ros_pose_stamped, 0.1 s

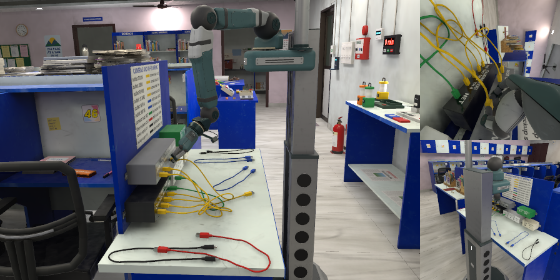R 433 330 152, 68 -5 -73, 8 100 1, 3, tips 17 34 106, 19 59 109, 6 45 63. Base. Camera 170 1575 546, 9 -97 -24, -100 -9 -3
pose: {position: {x: 0.4331, y: 0.3304, z: 0.1525}, orientation: {x: 0.038, y: 0.931, z: -0.011, w: 0.364}}
gripper: {position: 0.0031}
thumb: {thumb_x: 0.0170, thumb_y: 0.0340, thumb_z: 0.1063}
index: {index_x: 0.0187, index_y: 0.0594, index_z: 0.1085}
middle: {middle_x: 0.0065, middle_y: 0.0447, middle_z: 0.0627}
base: {forward: 0.0000, left: 0.0000, turn_left: 0.000}

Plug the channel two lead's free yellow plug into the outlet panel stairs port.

pose: {position: {x: 0.4356, y: 0.3287, z: 0.1523}, orientation: {x: 0.039, y: 0.931, z: -0.012, w: 0.364}}
gripper: {position: 0.0000}
thumb: {thumb_x: 0.0200, thumb_y: 0.0505, thumb_z: 0.0978}
index: {index_x: 0.0227, index_y: 0.0384, index_z: 0.0925}
middle: {middle_x: 0.0064, middle_y: 0.0446, middle_z: 0.0628}
base: {forward: -0.0001, left: 0.0000, turn_left: 0.000}
